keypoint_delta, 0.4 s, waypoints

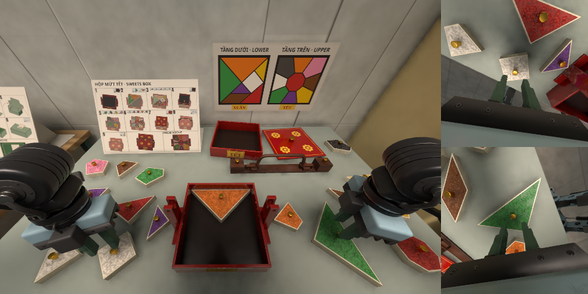R 292 372 137, 0 100 0, -29 0 -96, 30. L -253 371 98, 5 99 -15, 95 0 32, 31. Base. Head 0 41. Camera 451, 0 66 75, 100 0 0

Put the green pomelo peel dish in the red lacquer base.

R482502509570490472558491476 L500500500 B500500500
